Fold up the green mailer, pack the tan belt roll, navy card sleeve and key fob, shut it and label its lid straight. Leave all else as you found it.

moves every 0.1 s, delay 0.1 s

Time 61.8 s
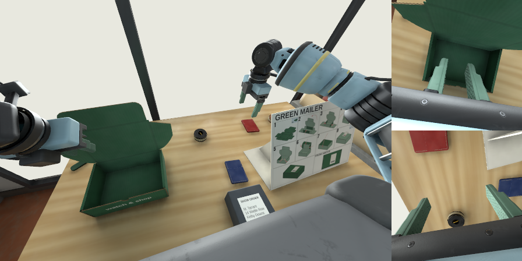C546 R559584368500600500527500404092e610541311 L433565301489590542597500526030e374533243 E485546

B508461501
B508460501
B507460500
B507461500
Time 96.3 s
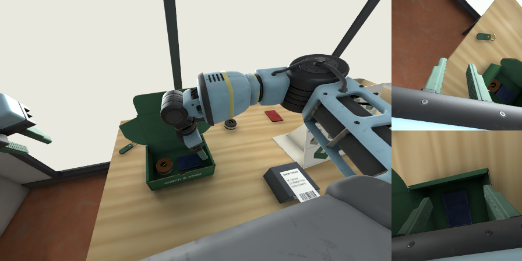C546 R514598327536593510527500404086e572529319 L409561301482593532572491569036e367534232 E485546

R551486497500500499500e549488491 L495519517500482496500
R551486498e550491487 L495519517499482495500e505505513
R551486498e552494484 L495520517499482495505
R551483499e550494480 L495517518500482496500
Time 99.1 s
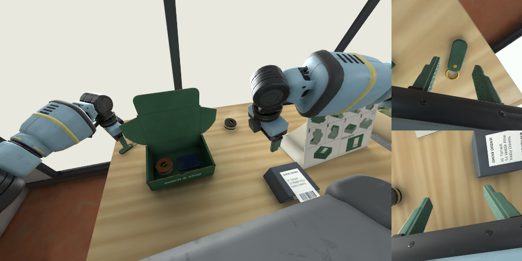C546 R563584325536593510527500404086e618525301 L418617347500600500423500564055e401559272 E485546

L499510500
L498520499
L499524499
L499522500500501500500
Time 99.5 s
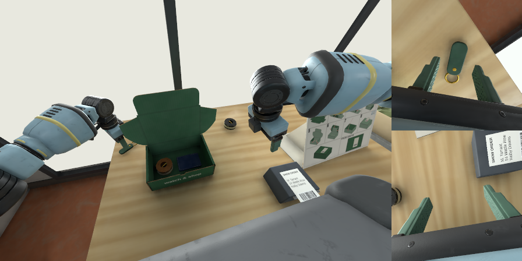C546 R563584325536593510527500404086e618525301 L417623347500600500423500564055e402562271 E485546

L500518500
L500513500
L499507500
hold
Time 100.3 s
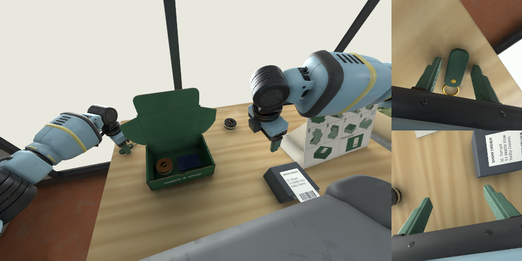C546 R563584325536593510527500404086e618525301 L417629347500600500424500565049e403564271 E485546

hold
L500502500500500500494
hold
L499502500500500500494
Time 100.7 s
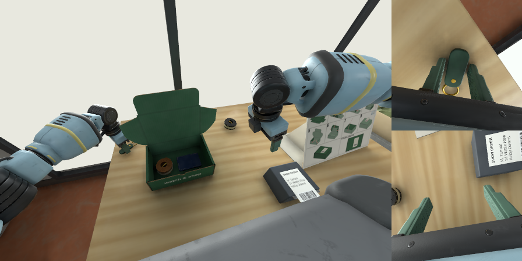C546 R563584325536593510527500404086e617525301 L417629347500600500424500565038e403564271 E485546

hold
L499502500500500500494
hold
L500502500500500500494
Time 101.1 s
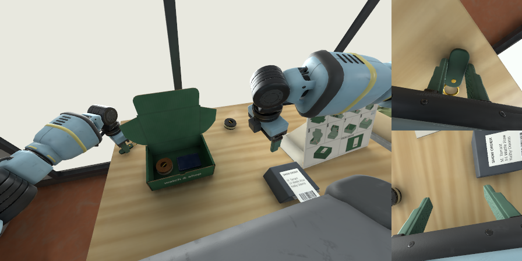C546 R563584325536593510527500404086e618525301 L417629347500600500424500565029e403564271 E485546

hold
L500502499500500500494
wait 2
L499482493e488490496
L497463485500502500500e475482489
L494459473500504500500
L493469460499506500500
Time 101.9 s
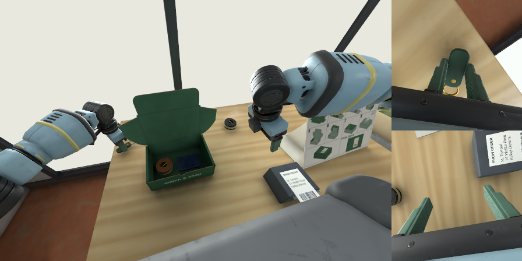C546 R563584325536593510527500404086e618525301 L417621344500600501424499565029e398561269 E485546

L491474454499507500500
L491476452499507499500
L491478452499507499500
L493478453499507500500
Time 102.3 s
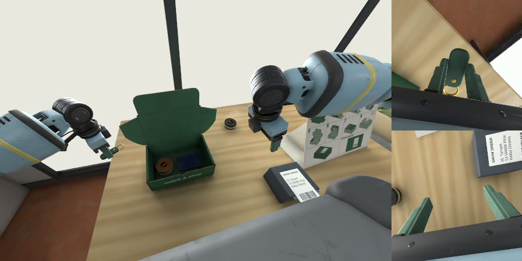C546 R563584325536593510527500404086e618525301 L413608323500600501432500573029e379557251 E485546

L503479456499507500500e479489471
L516480463500507500500
L532488482500507500500
L545496502499507500500
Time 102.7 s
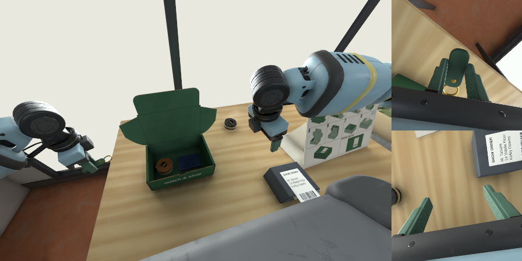C546 R563584325536593510527500404086e618525301 L415601307500600501439499579029e373553242 E485546

L552501514499507500500
L551502517500507500500
L550502516500507499500e530502535
L551502515500507499500e532500533
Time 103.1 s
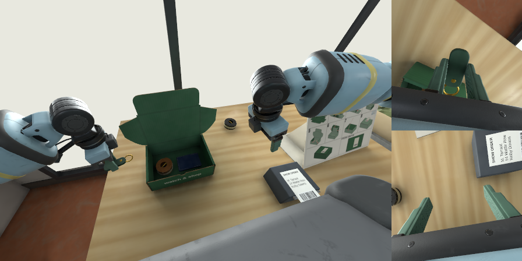C546 R563584325536593510527500404086e618525301 L435600310499600500448500585029e382555255 E485546

L551502516501507500500e535500532
L551503516501507500500e537501530
L550503516500507500500
L550502516500507500500
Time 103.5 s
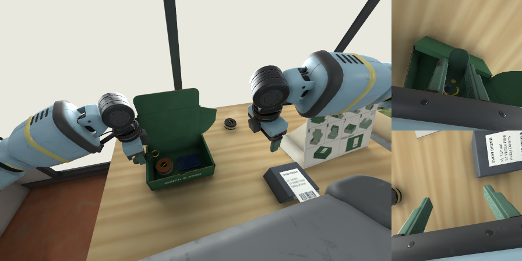C546 R563584325536593510527500404086e617525301 L457601317500600500457500590029e397556269 E485546

L550502516500507500500
L550502516501507499500
L550502516501507499500
L547502514500507500500
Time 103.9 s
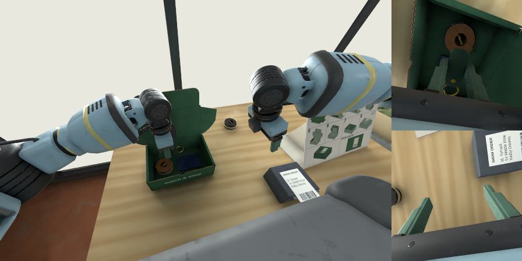C546 R563584325536593510527500404086e617525301 L482602325500600500468500595029e421556282 E485546

L529501509
L510500503
L499500500501500499500
hold
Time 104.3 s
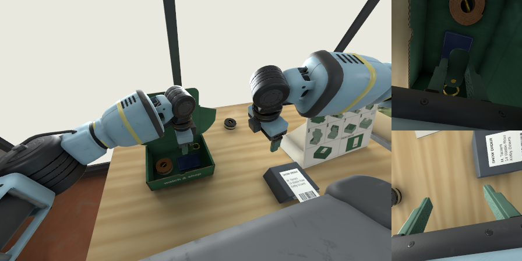C546 R563584325536593510527500404086e617525301 L492603328500600500473500596029e429555284 E485546

hold
hold
hold
L500500500
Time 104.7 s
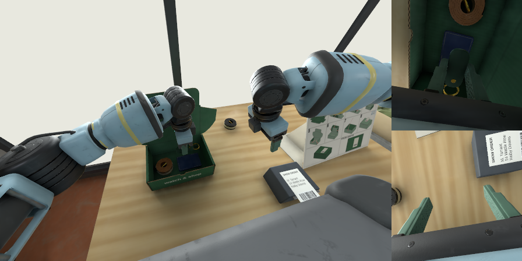C546 R563584325536593510527500404086e617525301 L492603328500600500473500596029e428556284 E485546

L501500501
hold
hold
hold
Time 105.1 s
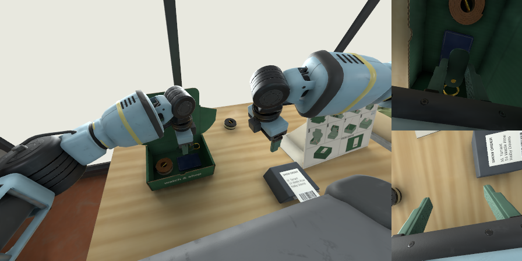C546 R563584325536593510527500404086e618525301 L492603328500600500473500596029e429556284 E485546

L500514499e500504500
L501529498e500511498
L500535498
L500533500
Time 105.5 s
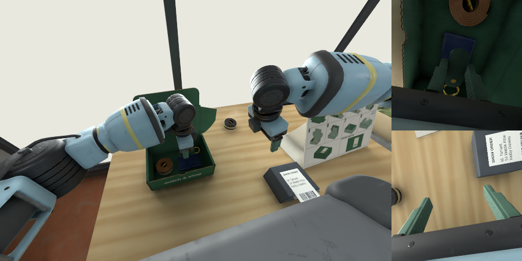C546 R563584325536593510527500404086e618525301 L492612328500600500473500596029e429560283 E485546

L500530500
L500525500
L500519500
L500514500500500500515
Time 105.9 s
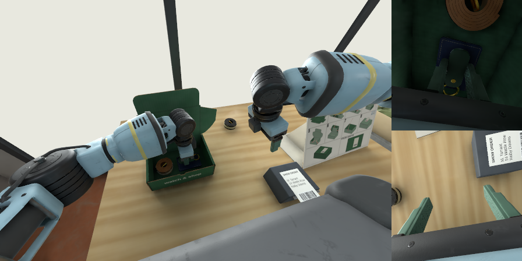C546 R563584325536593510527500404086e618525301 L492624328500600500473500596029e430565282 E485546

L500507500
hold
L500500500
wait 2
L500477500
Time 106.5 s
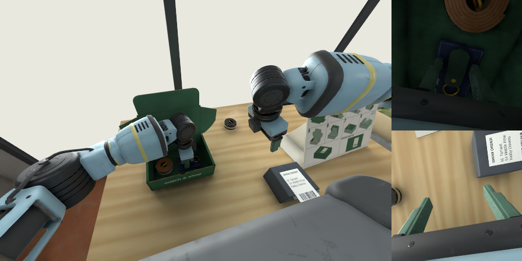C546 R563584325536593510527500404086e618525301 L492626328500600500473500596044e430566281 E485546

L499453499
L496443495e489471505
L492447488500500500496e484472503
L486451480
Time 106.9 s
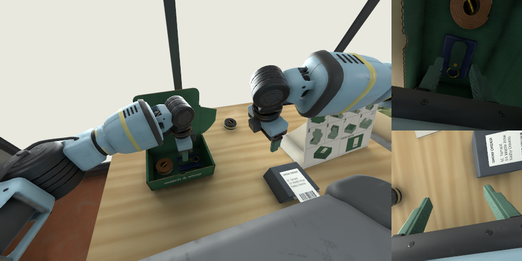C546 R563584325536593510527500404086e617525301 L491607326500600500473500596043e428559283 E485546

L481455473
L478458470e469472493
L478463470e469465491
L486477481e481475493
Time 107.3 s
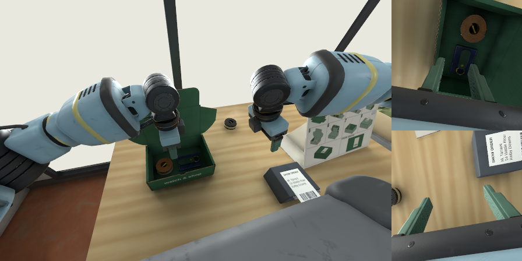C546 R563583325536593510527500404086e618525301 L483587315500600501473499596040e416548281 E485546

L495492493
hold
hold
B499500500
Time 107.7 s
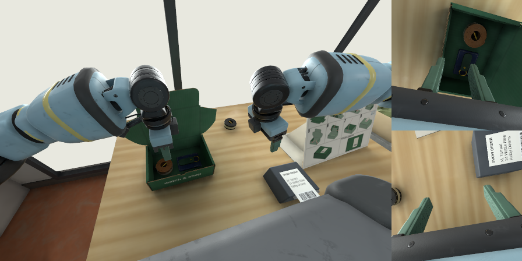C546 R563584325536593510527500404086e617525301 L480584312500600500473500596040e411542279 E485546

B490501500
B477502500
B466503499
B464503499
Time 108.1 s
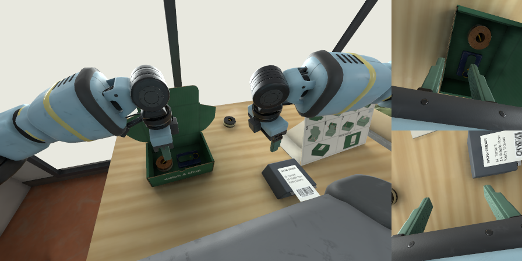C546 R563584325536593510527499404086e618525301 L481584311500600500473500596040e411542279 E485546

B474503499
hold
hold
hold
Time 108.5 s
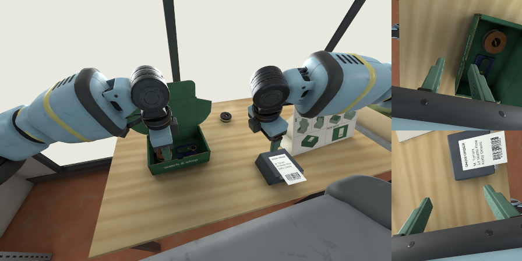C546 R563584325536593510527500404086e618525302 L480584312500600501473499596040e411542280 E485546

hold
hold
hold
hold
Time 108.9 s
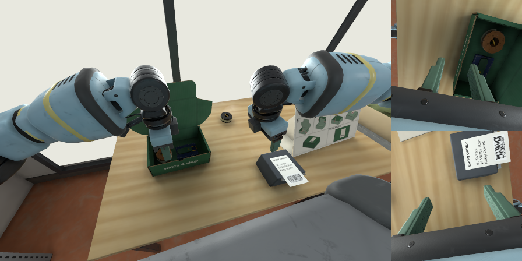C546 R563584325536593510527500404086e617525302 L480584312500600500473500596040e411542280 E485546

R493500513498500507500 L486487511
R486500523496500514495 L473474519e487475493
R483499527495500517500 L468468523e487469492
R483499527495500517494 L468469524
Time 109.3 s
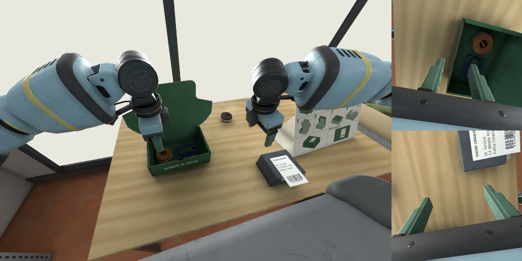C546 R558584333521598505527499404086e618527301 L471575318500600500473500596040e407534277 E485546

R483499527496500517500 L468469523499500500500e492479493
R483499527496500517500 L468468523e495474493
R483499527496500517500 L468468523e498477494
R483498527496500517494 L468470524e501477495
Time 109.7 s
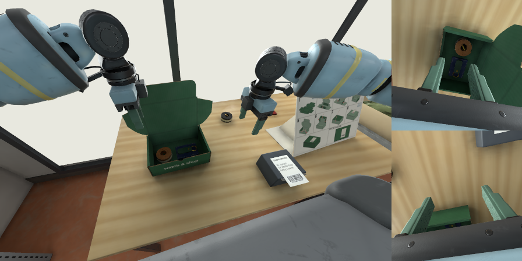C546 R551583343498600499527499404080e618529302 L459563327500600499473501596040e405527275 E485546

R483499527496500517500 L467477527e504483498
R483498527496500517494 L466486529e507492502
R483497527495500517500 L471506529500500500500e508502506
R482497527495500517494 L477525529
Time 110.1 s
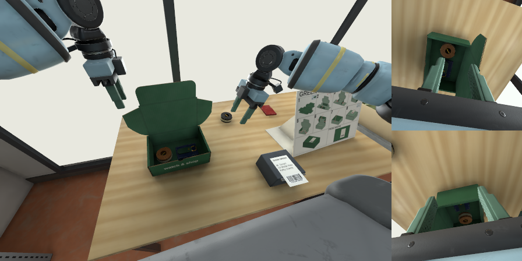C546 R543582356470595491527499404068e613533306 L444556340501600499473501596040e408520275 E485546

R482496526496500517500 L481537528
R481496526496500517494 L485538524
R479496524495500517500e479509512 L492525514
R477495522495500516494 L498509505
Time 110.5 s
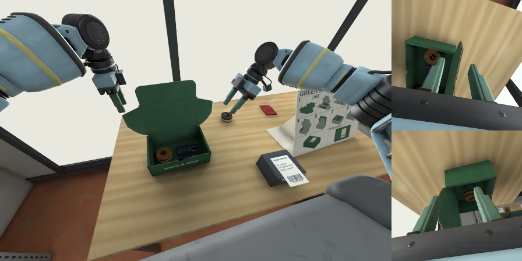C546 R536581366450585485528499404056e608536309 L437569349501600499473502596040e411526278 E485546

R475493520496501516500
R475494517496501516494
R484496510497500510500
R495499503499500503496 L500500500
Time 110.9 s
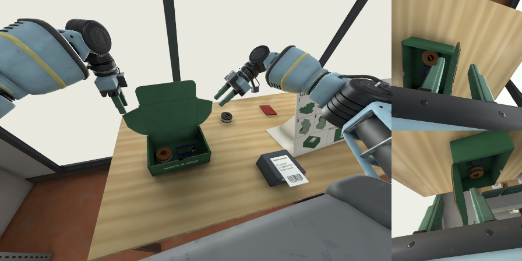C546 R525578374432570480527499404044e597541315 L437570350500600499473501596040e412528278 E485546

R500499500
R501500500
R498502500500500500497 L500502500500500500497
R489509499 L499514501499500500500
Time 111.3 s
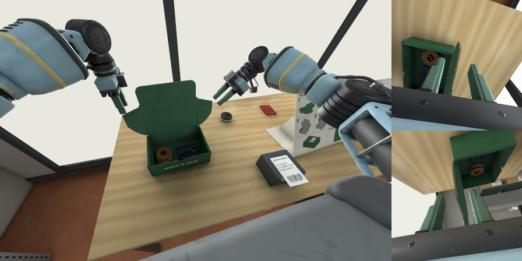C546 R525578374431570480527499404037e595542315 L437570350500600499473501596040e411528278 E485546

R480517496500500500485 L498526502499500500483
R476522494499501500500 L498531502499500500500
R477521494 L499529500
R487514496 L500518499
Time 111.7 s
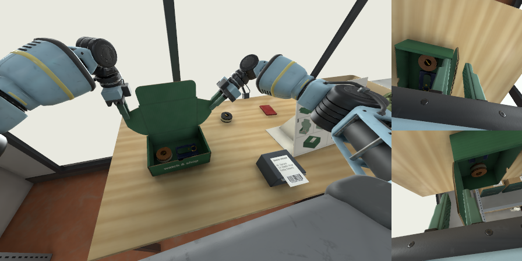C546 R517585372431569479527498404022e593545316 L437581350500600498473502596022e411533279 E485546

L501506500
R500500500 L501500500
R500500500500500500478 L501500500500500500478
hold
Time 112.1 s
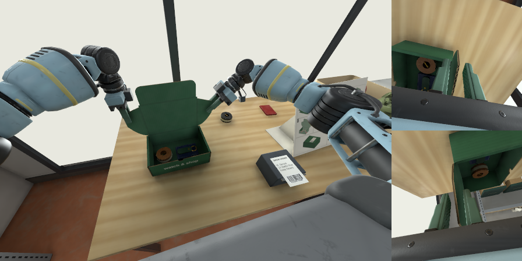C546 R514587372431569480527498404015e592547316 L437584350500600498473502596022e410535279 E485546

L500500500
hold
hold
hold
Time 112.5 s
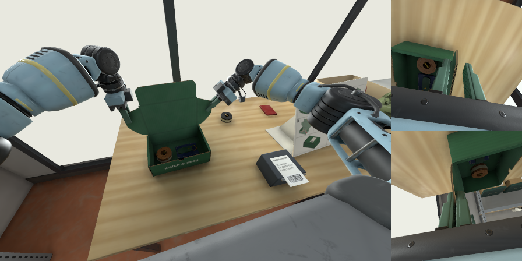C546 R514587371431569479527498404002e592547316 L437584350500600498473502596022e411535279 E485546

hold
hold
hold
hold
R501500497500510499500e520494492 L501500496499490500500
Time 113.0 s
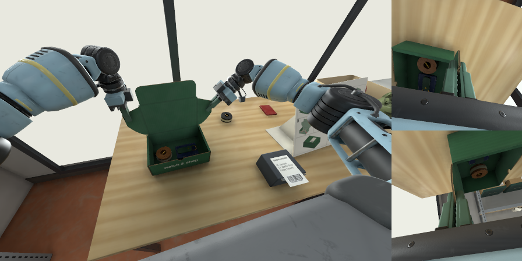C546 R514587371431569479527498404002e592547316 L437584350500600498473502596002e410535279 E485546

R501500493500521499500 L503500491499479500500
R502500490501525499500 L506500489500475500500e490497495
R501499489501525499500 L506500490500474500500
R499499490500525499500 L507500492499474500500
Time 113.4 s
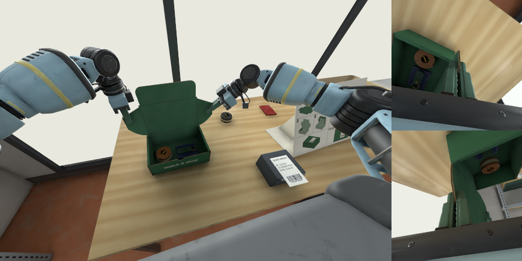C546 R515588369428570500498498400002e603545312 L438584347500600498446501584002e408535278 E485546

R498499491500525499500e519480489 L507500493499475500500
R497500492500523499500 L507500493499476500500
R496500492500521499500 L507500494499478501500
R496500492500520500500 L507500496499479501500
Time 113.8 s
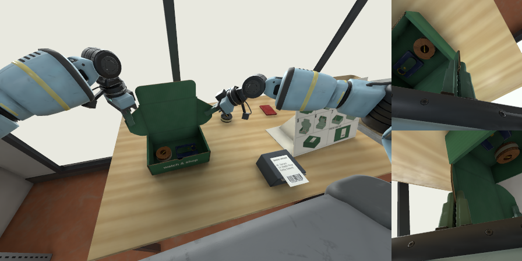C546 R514587364434571526463499407002e612538307 L441583344501600498420502560002e405535276 E485546

R496500493499519499500e499495500 L508500496499480501500e501496499
R495500493499520499500e496508503 L508500496500479500500
R493500493500522499500e492512506 L509500497500477501500
R493501494500524499500 L510500498500476501500
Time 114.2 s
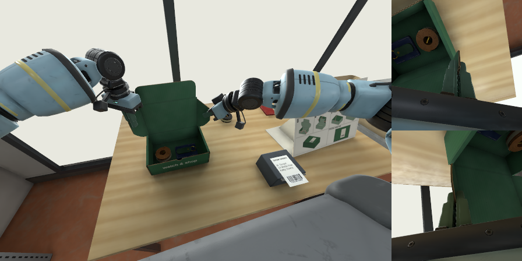C546 R512587361445571544436499423002e613536306 L445584342501600498405502532002e405534276 E485546

R492500495500525499500 L511500498500475500500
R491501494500525500500 L511501498500475500500
R492502493502525501500 L511502497503475501500
R493504491506524502500e470508514 L512504495507477502500
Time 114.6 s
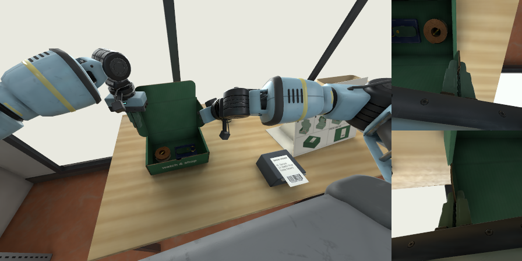C546 R509587358468569565410500455002e602540312 L450584341500600500400500491002e407534277 E485546

R495507488512519504500e477514510 L511507491513481503500
R498510486517514506500e483522506 L509511487518486504500
R502514485520507507500e490528501 L507514484522492505500
R504516485522503507500e495531499 L505517483524497507500
